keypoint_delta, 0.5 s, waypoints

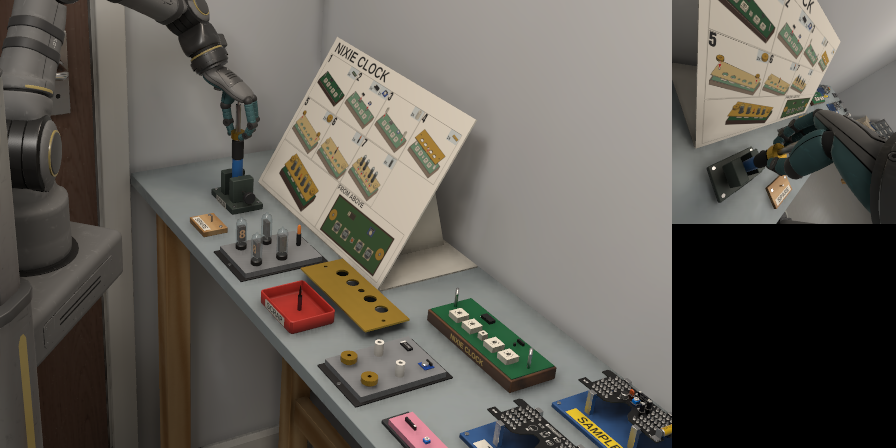R -125 724 1723, 1 100 0, 82 -1 -57, 16, tips 13 25 105, 20 53 105, 5 53 105. Camera 1659, 3 46 89, 100 -6 0

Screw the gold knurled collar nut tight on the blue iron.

R501500499488500482511501521t500497500i500503500m500503500
